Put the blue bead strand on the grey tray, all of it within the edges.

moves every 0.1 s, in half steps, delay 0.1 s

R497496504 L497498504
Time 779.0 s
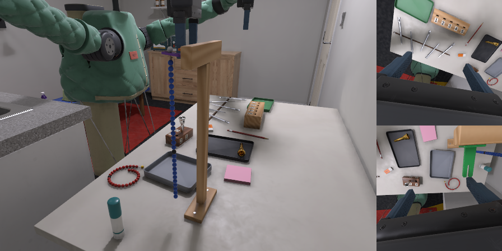C524 R500517401500600500476500403110e373473406 L564504527500600500476500403110e549469652

Re513476507
Re511452517
Re512434525
Re515428531
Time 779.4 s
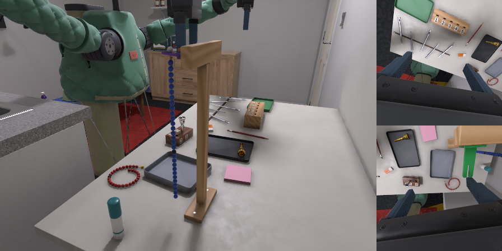C524 R500517401500600500476500403110e373470408 L564504527500600500476500403110e549469652

Re517426534 L499496503
Re520430532
Re524432535
Re527432536
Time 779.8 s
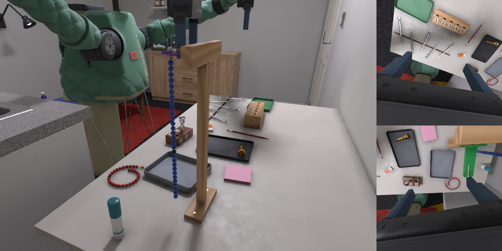C524 R500517401500600500476500403110e373455415 L564504527500600500476500403110e549469652

Re529436536
Re527456524
hold
hold
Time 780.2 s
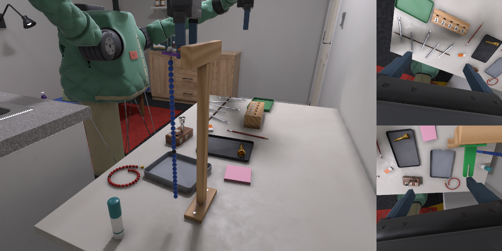C524 R500517401500600500476500403110e375442422 L564504527500600500476500403110e549469652

hold
R485494497498502492460
R471492493494504485460
R456490479492506477460
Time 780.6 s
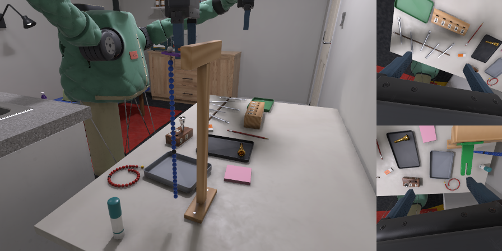C524 R498517400503600499475500403106e373442422 L564504527500600500476500403110e549469651

R452492467490506474460e425536496 L495494503
R456498454490506469463e424540499
R462500448490508469500
R468502442490508469500 L502500503
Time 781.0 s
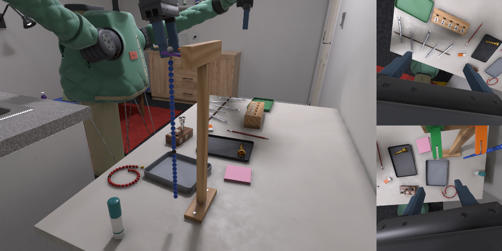C524 R489516392523597492471499404053e355449423 L564504527500600500476500403110e549469652

R471500440488508470500
R476502440488508470500e453532501
R477502437490508469500e458530503
R482502435490506469500
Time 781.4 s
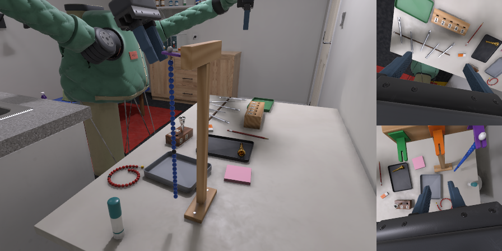C524 R484517379542589483465498406036e340456425 L564504527500600500476500403110e549469652

R488504433488506470500
R497504437489508472500
R504504445491508475500
R507500459494504481500
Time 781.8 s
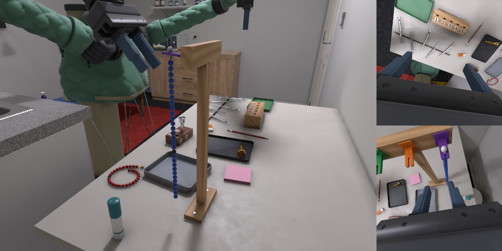C524 R482519365559577474460500408036e332462426 L564504527500600500476500403110e549469652

R507498476495502487500
R503496489496502493500
hold
hold
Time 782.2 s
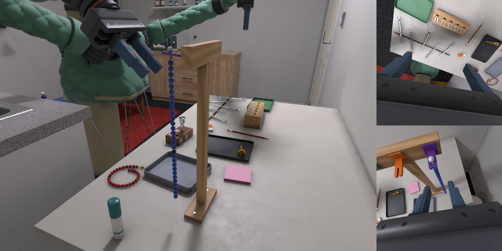C524 R483520360564571471459500409036e331466425 L564504527500600500476500403110e549469652

hold
hold
R499494503
R497492504
hold
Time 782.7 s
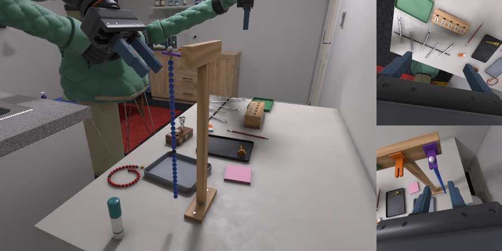C524 R483519360564571471459500409036e331466425 L564504527500600500476500403110e549469652

hold
hold
R512504498499500498488
R525512491
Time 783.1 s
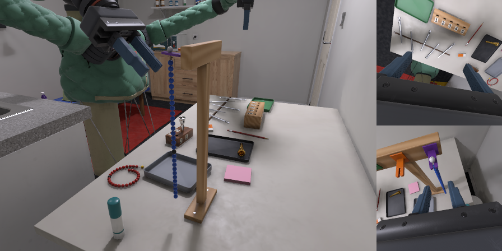C524 R483519360564571471459500409036e331465425 L564504527500600500476500403110e549469652

R534516488e545520466
R535512485e547522465
R532506487500500500500e542524468
R523502492e537524472
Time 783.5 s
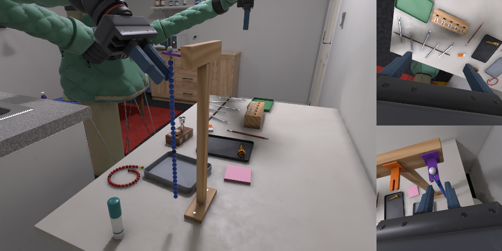C524 R491523357564571471459500409024e338469419 L564504527500600500476500403110e549469652

R513496495
R509494500
hold
hold
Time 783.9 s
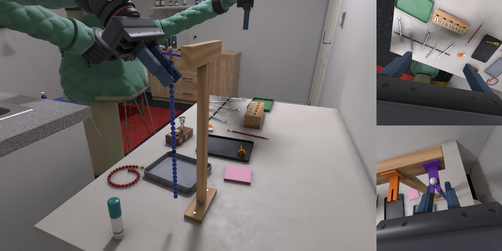C524 R494523356564571471459500409024e340470418 L564504527500600500476500403110e549469652

hold
R497496502500500500476
hold
R499494503
hold
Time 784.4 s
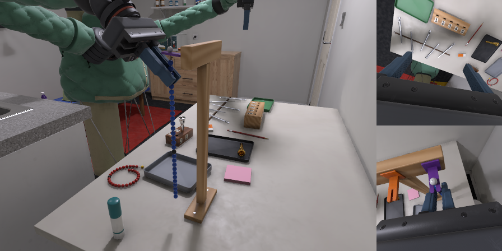C524 R494523355564571471459500409008e340470418 L564504527500600500476500403110e549469652

hold
hold
hold
hold
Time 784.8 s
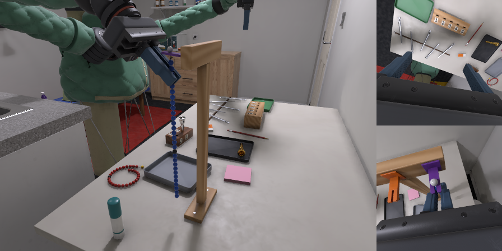C524 R494523355564571471459500409008e340470418 L564504527500600500476500403110e549469652

hold
hold
R491492505502500503500
R486488508502500508500
R479486512505500513500
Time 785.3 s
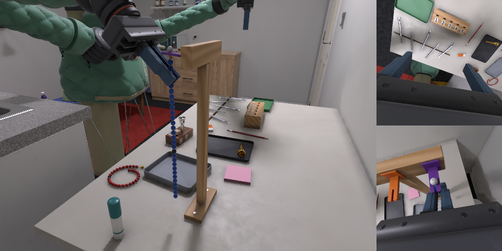C524 R493523356563572471459500409008e340470418 L564504527500600500476500403110e549469652

R474488515507498517500
R471490514508498518500
R471492514508500518500
R471494514508500518500
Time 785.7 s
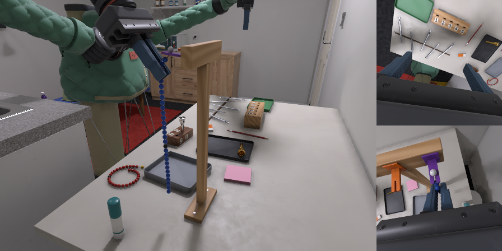C524 R488521358555580476459500409008e340468419 L564504527500600500476500403110e549469652

R472496516508500518500
R472498516509500520500
R472500516508500518500
R476504511506500515500
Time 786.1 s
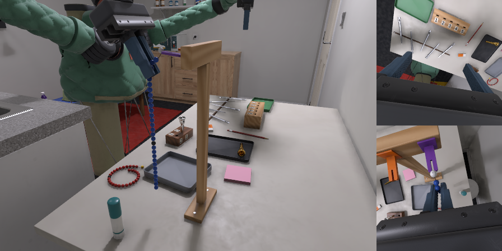C524 R483521360543588481459500409008e341465420 L564504527500600500476500403110e549469652

R482504508504500511500
R490502506
hold
hold
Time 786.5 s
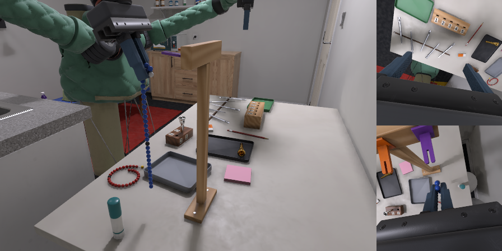C524 R480523362537591483459500409008e342463420 L564504527500600500476500403110e549469652

hold
hold
hold
R498496508e515500494
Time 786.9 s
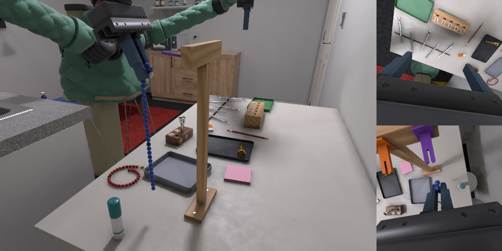C524 R480523362537591483459500409008e342463420 L564504527500600500476500403110e549469652

R499496514
R499496523
R499496530500500500500
R498496538
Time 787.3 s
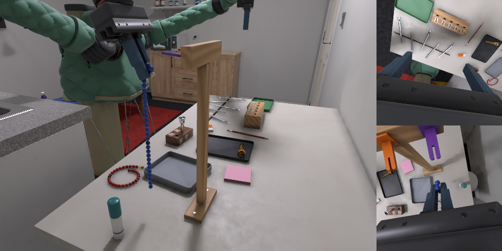C524 R480523365537591483459500409008e342461421 L564504527500600500476500403110e549469652

R498496542
R499498551
R499502556
R499506564e505488504
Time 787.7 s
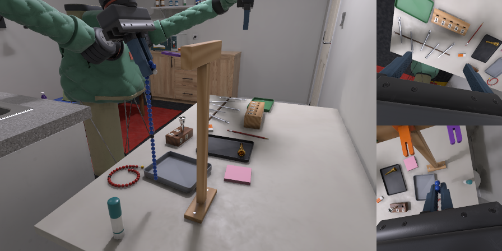C524 R480523373537591483459500409008e340459423 L564504527500600500476500403110e549469652

R499510572e506484506
R498516574
R498522574
R500532573
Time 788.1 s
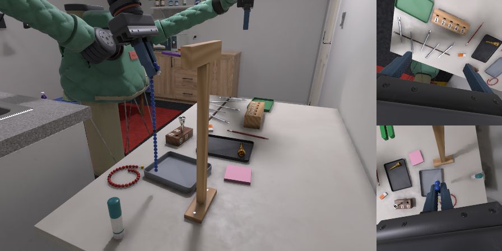C524 R480526388537591483459500409008e338455427 L564504527500600500476500403110e549469652

R499540572
R500548571e519494494
R503554571e528494489
R518562565
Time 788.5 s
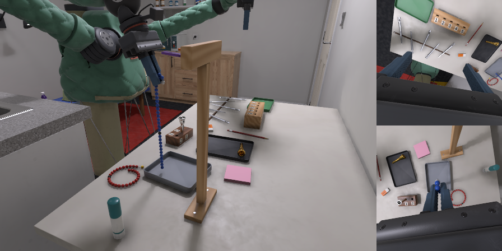C524 R481536402537591483459500409008e339452428 L564504527500600500476500403110e549469652

R536566556
R553568534
R563568515
R565570494
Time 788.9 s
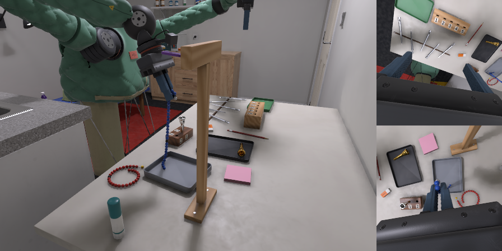C524 R490550411537591483459500409008e348454422 L564504527500600500476500403110e549469651

R562568479e576578439
R554564465e567580447
R545564457
R527564446
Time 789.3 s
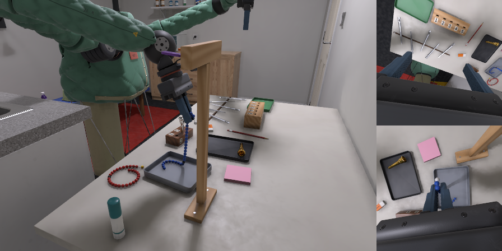C524 R502565405537592484459500409008e362468411 L564504527500600500476500403110e549469652

R507564439
R481566444
R457566460
R439564481
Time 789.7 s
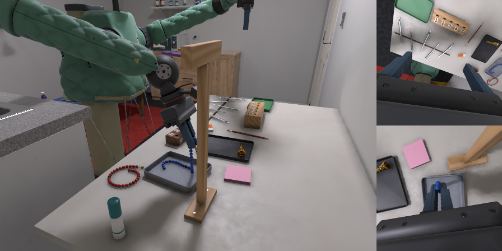C524 R502580393537591484459500409008e366478406 L564504527500600500476500403110e549469652

R434562505
R442560523
R454554532
R471542534
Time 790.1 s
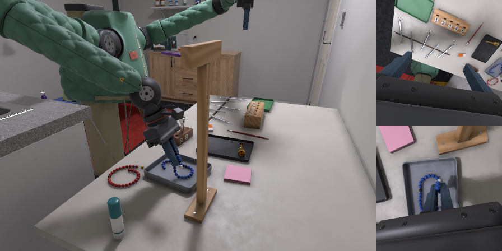C524 R491593395537591483459500409008e363474408 L564504528500600500476500403110e549469652

R484534534
R495524528
R503516521
hold
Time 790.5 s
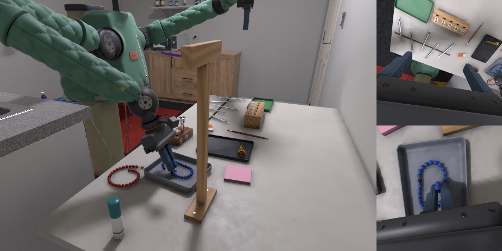C524 R488601401537591483459500409008e363477407 L564504527500600500476500403110e549469652

R500498504
hold
hold
hold
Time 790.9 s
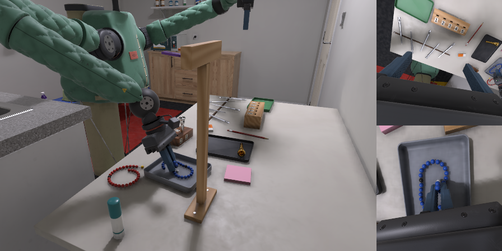C524 R488601401537591483459500409008e363478406 L564504527500600500476500403110e549469652

R499496503500500500522
hold
hold
hold
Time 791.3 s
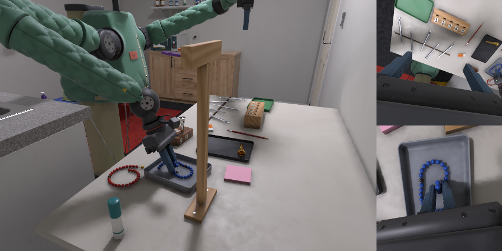C524 R489601401537591483459500409026e364478406 L564504527500600500476500403110e549469652

hold
hold
R498492501
R497480502e506498499
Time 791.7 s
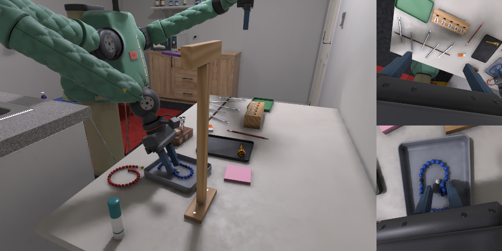C524 R489601401537591483459500409030e363478406 L564504527500600500476500403110e549469652

R495462503e503480505
R488440507
R477424513
R464410518
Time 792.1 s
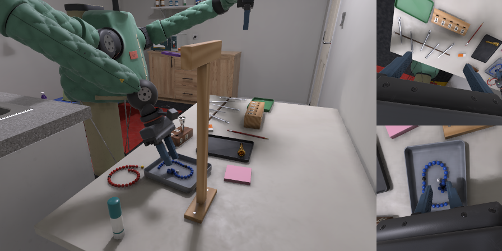C524 R487593402537591483459500409030e363472409 L564504527500600500476500403110e549469652

R458416519
R462432519
R469456515
R483478507
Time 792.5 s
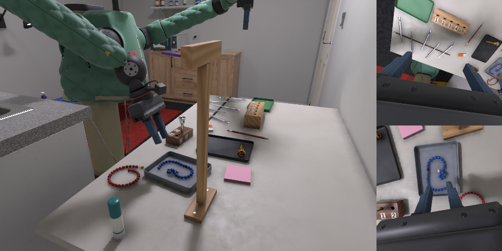C524 R479577406537591483459500409030e356455419 L564504528500600500476500403110e549469652

hold
hold
hold
hold
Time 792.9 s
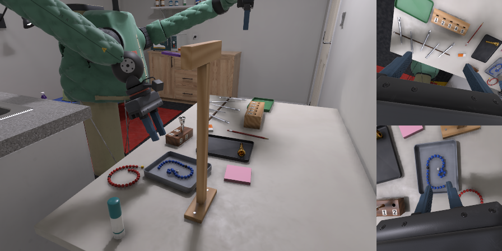C524 R478576406537591483459500409030e354452421 L564504527500600500476500403110e549469651

R497496504
hold
hold
hold
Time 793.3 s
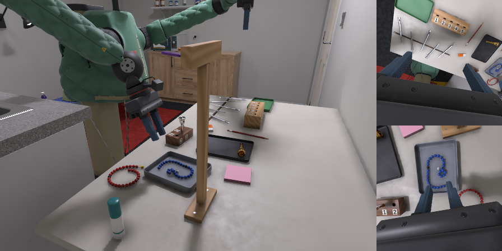C524 R478576406537591483459500409030e354452421 L564504527500600500476500403110e549469652

hold
hold
hold
hold
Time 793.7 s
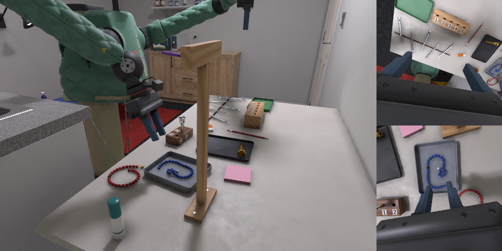C524 R478576406537591483459500409030e354452421 L564504527500600500476500403110e549469652

hold
hold
hold
hold
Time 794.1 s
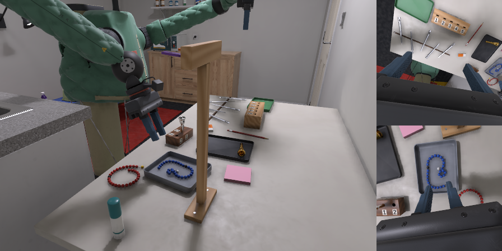C524 R478576406537591483459500409030e354452421 L564504527500600500476500403110e549469652

hold
hold
hold
hold
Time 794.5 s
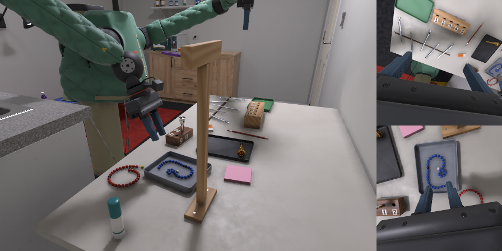C524 R478576406537591483459500409030e354452421 L564504527500600500476500403110e549469652

done
